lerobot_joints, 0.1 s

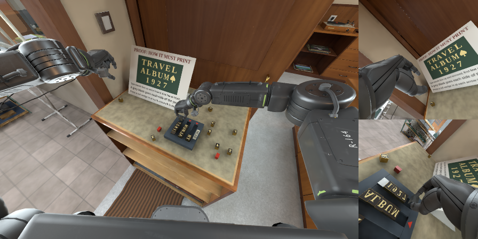R joints 94 25 -109 90 94 -35 -1, 541 14 76, 0 0 -100, 43 90 0, 9, tips 12 24 104, 13 53 105, 6 37 53, -8 36 47, -18 35 43. L joints 128 72 -114 127 49 -58 69, 541 268 315, 47 -1 -88, -88 0 -47, 20, tips 12 -17 105, 12 -61 106, 5 -37 62, -8 -34 55, -18 -33 50. Torso joints 732. Base. Camera 131 5 539, 64 3 -76, 5 -100 0
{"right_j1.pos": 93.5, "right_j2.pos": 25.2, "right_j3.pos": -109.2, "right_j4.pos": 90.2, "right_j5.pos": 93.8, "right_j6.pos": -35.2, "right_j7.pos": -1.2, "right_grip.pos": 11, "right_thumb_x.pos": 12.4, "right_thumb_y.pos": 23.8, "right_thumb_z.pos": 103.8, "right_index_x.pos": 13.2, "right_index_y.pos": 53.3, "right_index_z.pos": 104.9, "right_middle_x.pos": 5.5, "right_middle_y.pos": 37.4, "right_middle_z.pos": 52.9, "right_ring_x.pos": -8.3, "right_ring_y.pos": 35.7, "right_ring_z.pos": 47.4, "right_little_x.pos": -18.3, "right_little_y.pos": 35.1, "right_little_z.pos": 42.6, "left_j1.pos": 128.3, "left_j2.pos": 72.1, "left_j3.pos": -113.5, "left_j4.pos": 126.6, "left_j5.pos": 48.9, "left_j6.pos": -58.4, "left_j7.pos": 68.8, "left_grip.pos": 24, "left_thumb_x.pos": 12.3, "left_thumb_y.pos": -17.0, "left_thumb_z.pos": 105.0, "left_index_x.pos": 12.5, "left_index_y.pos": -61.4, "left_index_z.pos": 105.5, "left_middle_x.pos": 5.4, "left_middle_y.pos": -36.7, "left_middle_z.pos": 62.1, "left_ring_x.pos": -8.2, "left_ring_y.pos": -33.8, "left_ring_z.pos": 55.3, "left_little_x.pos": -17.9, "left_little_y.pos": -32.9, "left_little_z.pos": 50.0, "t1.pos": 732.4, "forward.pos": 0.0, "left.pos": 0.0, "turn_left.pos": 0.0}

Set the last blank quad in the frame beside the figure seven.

{"right_j1.pos": 93.5, "right_j2.pos": 21.8, "right_j3.pos": -110.3, "right_j4.pos": 86.8, "right_j5.pos": 95.1, "right_j6.pos": -39.7, "right_j7.pos": -0.2, "right_grip.pos": 0, "right_thumb_x.pos": 14.5, "right_thumb_y.pos": 37.8, "right_thumb_z.pos": 99.3, "right_index_x.pos": 15.0, "right_index_y.pos": 40.9, "right_index_z.pos": 100.6, "right_middle_x.pos": 5.5, "right_middle_y.pos": 36.9, "right_middle_z.pos": 53.5, "right_ring_x.pos": -8.4, "right_ring_y.pos": 35.0, "right_ring_z.pos": 48.0, "right_little_x.pos": -17.9, "right_little_y.pos": 34.6, "right_little_z.pos": 43.0, "left_j1.pos": 128.2, "left_j2.pos": 72.1, "left_j3.pos": -113.6, "left_j4.pos": 126.6, "left_j5.pos": 48.9, "left_j6.pos": -58.3, "left_j7.pos": 68.7, "left_grip.pos": 24, "left_thumb_x.pos": 12.4, "left_thumb_y.pos": -17.1, "left_thumb_z.pos": 105.0, "left_index_x.pos": 12.4, "left_index_y.pos": -61.3, "left_index_z.pos": 105.5, "left_middle_x.pos": 5.4, "left_middle_y.pos": -36.8, "left_middle_z.pos": 62.3, "left_ring_x.pos": -8.3, "left_ring_y.pos": -33.9, "left_ring_z.pos": 54.7, "left_little_x.pos": -17.8, "left_little_y.pos": -33.1, "left_little_z.pos": 50.1, "t1.pos": 732.5, "forward.pos": 0.0, "left.pos": -0.1, "turn_left.pos": 0.0}
